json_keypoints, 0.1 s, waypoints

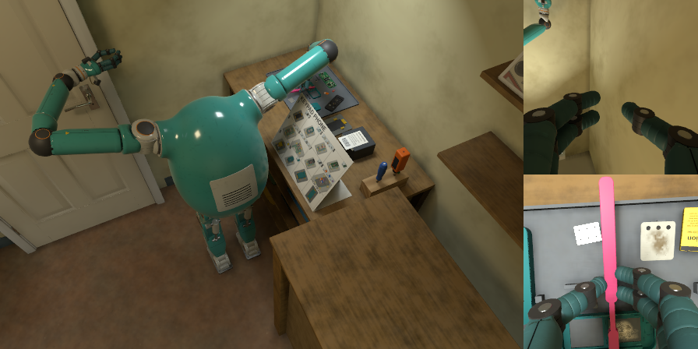R 293 -586 859, 4 27 -96, 100 -6 3, 7, tips 0 -12 145, 12 12 146, -12 12 146. L 438 212 1281, 35 -94 -1, 94 35 -1, 22, tips 0 20 146, 12 -19 147, -12 -19 147. Base. Camera -1017 249 2275, 53 -24 -82, -45 -89 -3
{"right": {"points": [287.6, -618.8, 974.3, 279.6, -585.4, 858.6, 306.3, -586.9, 859.4], "thumb": [0.0, -12.0, 144.9], "index": [11.5, 12.0, 146.2], "middle": [-11.5, 11.7, 145.7]}, "left": {"points": [396.4, 324.9, 1282.7, 458.1, 219.8, 1281.0, 418.4, 205.0, 1281.5], "thumb": [0.0, 20.3, 145.8], "index": [11.5, -19.2, 147.1], "middle": [-11.5, -19.4, 146.7]}, "base": [0.0, 0.0, 0.000]}

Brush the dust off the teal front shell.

{"right": {"points": [313.3, -617.9, 974.4, 307.7, -584.0, 859.0, 327.7, -585.0, 859.4], "thumb": [0.0, 11.3, 132.8], "index": [11.5, -8.8, 136.1], "middle": [-11.5, -8.6, 136.4]}, "left": {"points": [397.2, 324.4, 1283.8, 458.3, 219.1, 1280.7, 418.5, 204.5, 1281.4], "thumb": [0.0, 20.4, 145.8], "index": [11.5, -19.3, 147.1], "middle": [-11.5, -19.3, 147.1]}}
